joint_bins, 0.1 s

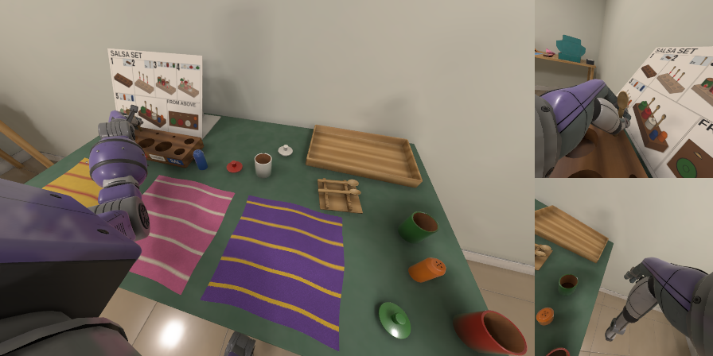R joints 119 82 -71 121 -103 77 -141, 476 -330 232, 0 0 -100, 100 0 0, 96, tips 15 -12 123, 21 106 124, 4 106 125, -13 107 122. L joints 50 35 45 64 -3 -32 64, 488 776 79, 75 30 -59, 17 -95 -28, 0, tips 15 -43 123, 21 -52 125, 4 -50 124, -12 -51 122. Torso joints 392. Base. Head 28 48. Camera 168 37 450, 59 31 -74, 47 -88 0

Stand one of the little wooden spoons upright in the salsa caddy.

128 128 128 128 128 128 128 255 128 128 128 128 128 128 128 128 128 128 128 128 128 128 128 128 128 128 128 33 128 142 131 129 115 130 128 119 130 129 133 121 128 128 128 128 128 128
